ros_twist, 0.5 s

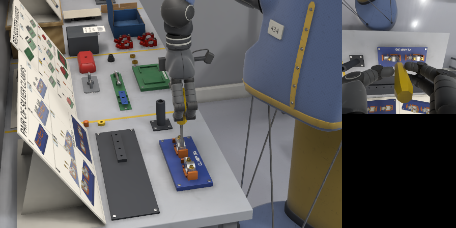R 552 17 132, 2 7 -100, 46 89 7, 21, tips 0 -22 158, 15 21 160, -15 21 160. Base. Camera 1287 977 813, -52 -70 -49, -80 60 -2

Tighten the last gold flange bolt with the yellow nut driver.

twist: {linear: {x: -0.001, y: 0.002, z: 0.000}, angular: {x: -0.01, y: 0.00, z: 0.09}}
gripper: {position: 0.025}
thumb: {thumb_x: 0.000, thumb_y: -0.001, thumb_z: 0.002}
index: {index_x: 0.000, index_y: 0.000, index_z: 0.000}
middle: {middle_x: 0.000, middle_y: 0.000, middle_z: 0.000}
cmd_vel: {linear: {x: 0.000, y: 0.000}, angular: {z: 0.000}}
